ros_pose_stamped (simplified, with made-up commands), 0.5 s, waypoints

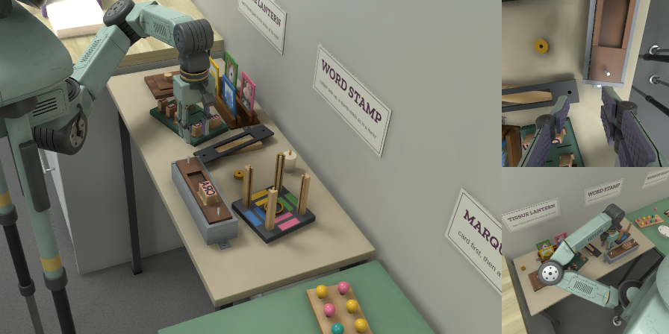R 491 -181 126, 0 -1 -100, -98 18 -1, 40. Base. Camera -216 -1160 990, 53 57 -63, 76 -64 5
pose: {position: {x: 0.4913, y: -0.1806, z: 0.1257}, orientation: {x: 0.639, y: -0.770, z: 0.004, w: 0.001}}
gripper: {position: 0.0402}
base: {forward: 0.0000, left: 0.0000, turn_left: 0.000}

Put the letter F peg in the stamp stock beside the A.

pose: {position: {x: 0.5844, y: -0.0039, z: 0.1044}, orientation: {x: 0.706, y: -0.708, z: 0.001, w: -0.003}}
